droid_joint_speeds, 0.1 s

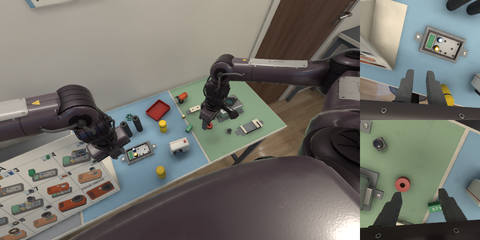R joints 68 66 -89 107 -74 -14 103, 406 -313 102, -1 0 -100, -43 90 0, 58. L joints 97 26 -111 113 -71 -5 9, 402 73 165, 6 1 -100, 23 -97 1, 19. Torso joints 870. Base. Camera 120 -33 715, 49 -23 -84, -43 -90 0

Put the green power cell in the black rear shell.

[-0.05, -0.76, -0.10, -0.67, 0.13, -0.09, -0.27, 0.48, 0.88, 0.62, -0.34, 0.33, 0.06, 0.75, 0.04, 0.82, 0.001, 0.000, 0.000, 0.00]
